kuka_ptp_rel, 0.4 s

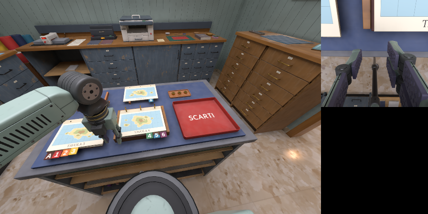R joints -104 109 66 136 60 92 -37, 483 144 952, 0 1 -100, 0 -100 -1, 39. Torso joints 618. Base. Camera 236 -13 1350, 70 -11 -71, -16 -99 0

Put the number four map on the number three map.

PTP_REL {A1 14.48, A2 0.08, A3 -2.76, A4 3.93, A5 -2.20, A6 -0.64, A7 -19.05}
